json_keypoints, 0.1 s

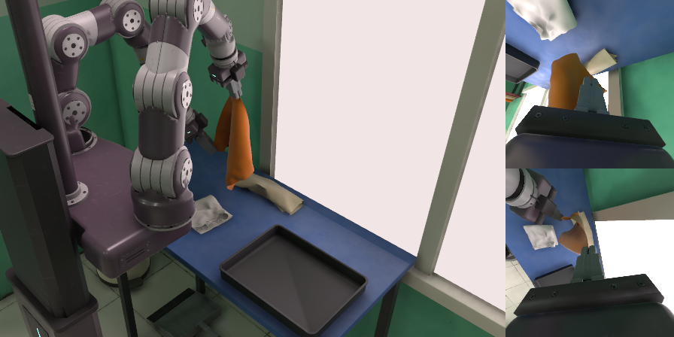R 473 15 378, 37 10 -92, 93 -3 37, 2. L 451 96 166, 41 -40 -82, 71 70 1, 2. Base. Camera -444 -913 1041, 60 56 -58, 69 -72 1
{"right": {"points": [427.9, 3.1, 488.6, 462.6, 14.9, 373.8, 483.0, 14.2, 382.0]}, "left": {"points": [401.8, 144.3, 263.8, 459.1, 103.5, 165.9, 443.6, 88.1, 165.7]}, "base": [0.0, 0.0, 0.000]}

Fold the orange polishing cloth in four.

{"right": {"points": [430.6, 5.9, 486.6, 463.2, 20.3, 371.4, 486.2, 19.3, 380.4]}, "left": {"points": [406.8, 158.6, 276.8, 461.4, 121.8, 176.0, 446.5, 108.5, 174.8]}, "base": [0.0, 0.1, 0.000]}
